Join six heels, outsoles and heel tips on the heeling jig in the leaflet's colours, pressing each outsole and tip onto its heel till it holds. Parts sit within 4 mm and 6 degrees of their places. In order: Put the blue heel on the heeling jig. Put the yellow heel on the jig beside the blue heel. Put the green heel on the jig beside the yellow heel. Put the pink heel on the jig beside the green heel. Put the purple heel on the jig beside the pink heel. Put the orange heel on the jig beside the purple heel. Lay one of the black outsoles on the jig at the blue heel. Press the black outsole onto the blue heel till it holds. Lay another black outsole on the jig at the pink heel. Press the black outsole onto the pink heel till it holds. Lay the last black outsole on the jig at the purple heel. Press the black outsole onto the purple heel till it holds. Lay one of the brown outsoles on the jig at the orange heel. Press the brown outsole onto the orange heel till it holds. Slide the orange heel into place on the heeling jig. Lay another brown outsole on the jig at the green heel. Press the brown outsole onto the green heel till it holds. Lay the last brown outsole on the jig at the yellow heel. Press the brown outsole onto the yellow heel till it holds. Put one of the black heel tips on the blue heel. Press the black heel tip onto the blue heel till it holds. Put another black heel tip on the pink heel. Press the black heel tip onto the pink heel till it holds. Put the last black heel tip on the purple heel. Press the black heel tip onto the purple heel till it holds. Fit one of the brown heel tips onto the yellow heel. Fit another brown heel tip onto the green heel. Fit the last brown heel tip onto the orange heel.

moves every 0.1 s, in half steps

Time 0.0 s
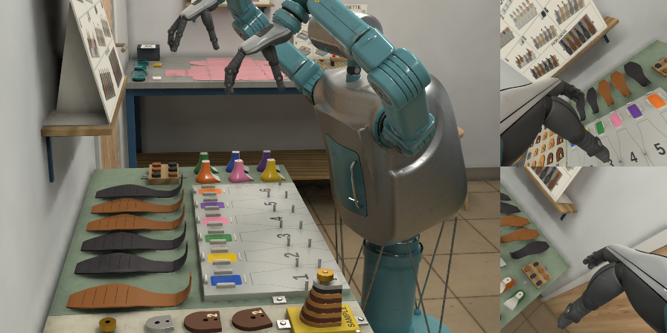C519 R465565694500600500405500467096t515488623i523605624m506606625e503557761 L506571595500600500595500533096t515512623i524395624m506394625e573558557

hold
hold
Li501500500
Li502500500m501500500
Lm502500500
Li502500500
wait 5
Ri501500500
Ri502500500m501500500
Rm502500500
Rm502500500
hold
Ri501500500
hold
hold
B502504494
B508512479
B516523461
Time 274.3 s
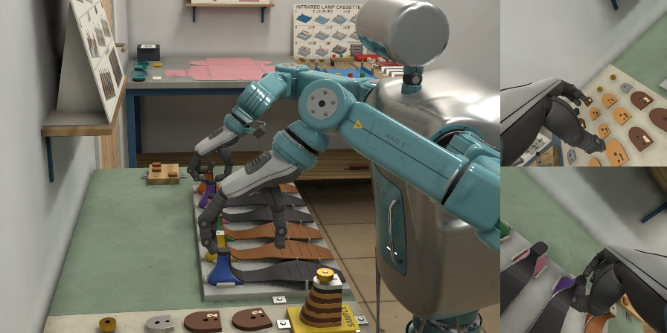C519 R480632609500600500400500491009t517529606i518564607m506544573e530585681 L502598458500600500599500513080t515501625i524406625m507406625e586577429

Rt502515493i503484491m500500497
Rt502516493m500500497
R500502500t502518492i503483491m500500497
R500508500t502518491i504482491m500500497
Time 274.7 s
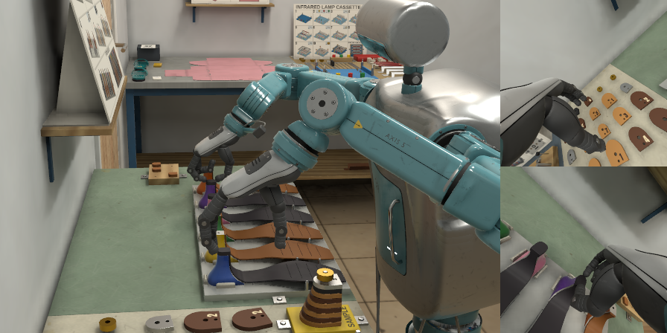C519 R480632609500600500400500491009t517530606i518564608m506543570e530585681 L502598458500600500599500513080t515501625i524406625m507406625e586577429

R500514500t502519490i504482490m500500497
R500522500i504481490m500500497
R500530500
R500534500i504481490m500500497
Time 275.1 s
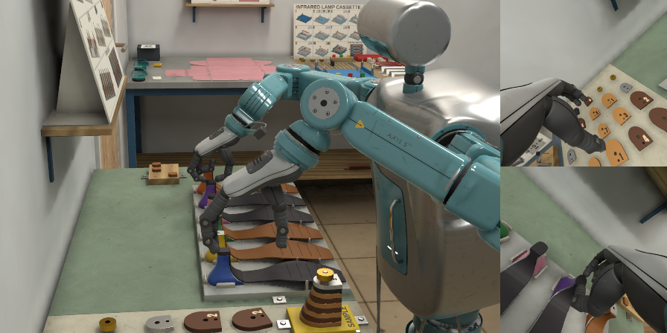C519 R480632609498600499400498491009t517530605i518564607m506543566e530586681 L503598458500600500599500512080t515501625i524406625m507406625e586577429

R500534500
hold
Rm500501498
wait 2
R501528502
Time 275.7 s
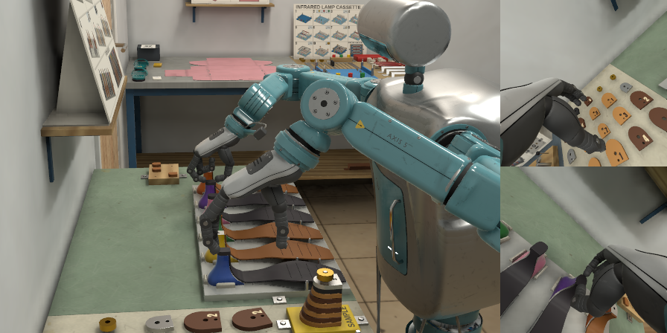C519 R480633609498600499400498491010t517530605i518564607m506545563e530586681 L503598458500600500599500513080t515501625i524406625m507406625e586577429

R501520502
R502510499
R502502499
R502496499
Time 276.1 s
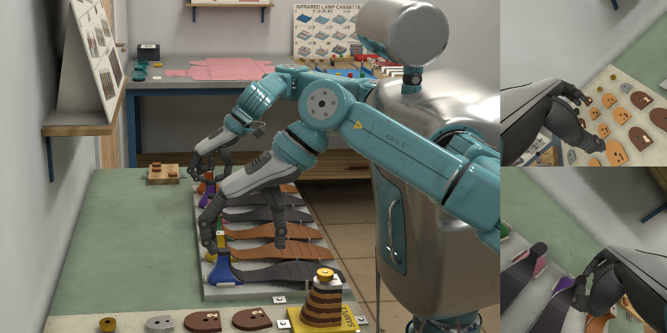C519 R480632609500600499400500491009t517530606i518564608m506545563e530586681 L502598458500600500599500513080t515501625i524406625m507406625e586577429

R502492499
R500492500t502518491i503483490
Rt502517491i503484491
Rt501518490i501483490
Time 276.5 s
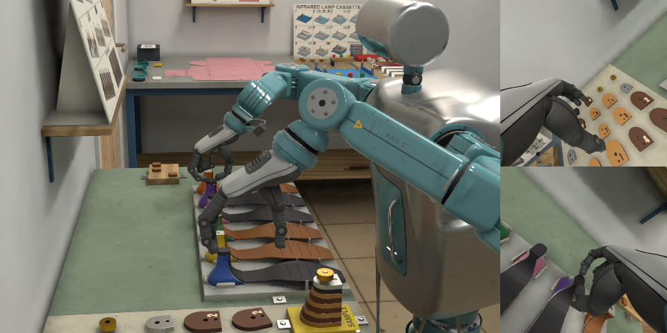C519 R480631609500600500400500491009t517530607i522563608m506545563e530585681 L502598458500600500599500513080t515501625i524406625m507406625e586577429

Rt502519490
Rt504519489
Rt504520488i504482489
R498506501
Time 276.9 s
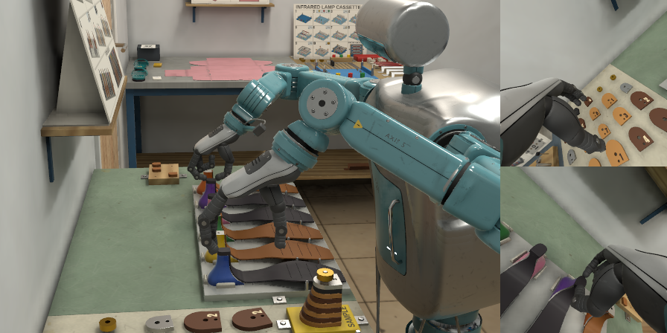C519 R480631609500600500400500491009t517529608i518563608m506545563e530585681 L502598458500600500599500513080t515501625i524406625m507406625e586577429

R497510502
R497508502
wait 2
Rt502516492i503486492
Rt501506498i501495498
Rt500499500i500501500
